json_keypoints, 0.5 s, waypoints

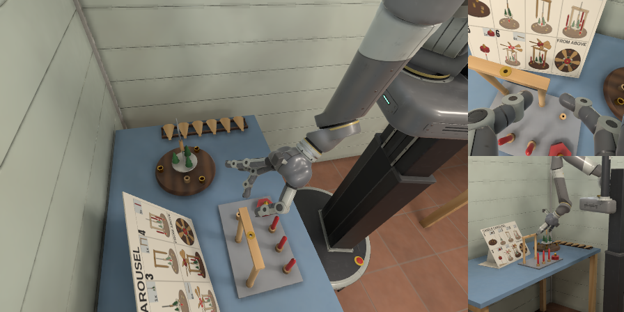R 462 251 224, 60 34 -72, 49 -87 0, 37, tips 0 -31 176, 30 121 160, 0 30 178, -30 122 159. Base. Camera 548 573 774, -4 -65 -76, -100 -1 6
{"arm": {"points": [389.8, 210.3, 310.2, 448.3, 276.2, 223.8, 476.5, 226.1, 223.9], "thumb": [0.0, -31.1, 175.8], "index": [30.3, 121.0, 160.3], "middle": [0.0, 29.7, 177.8], "ring": [-30.3, 122.0, 159.4]}, "base": [0.0, 0.0, 0.000]}

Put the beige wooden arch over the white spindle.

{"arm": {"points": [385.2, 214.1, 271.9, 444.8, 281.1, 187.2, 473.1, 231.3, 187.1], "thumb": [0.0, -31.9, 175.5], "index": [30.3, 125.6, 155.8], "middle": [0.0, 29.0, 177.8], "ring": [-30.3, 125.2, 156.2]}}
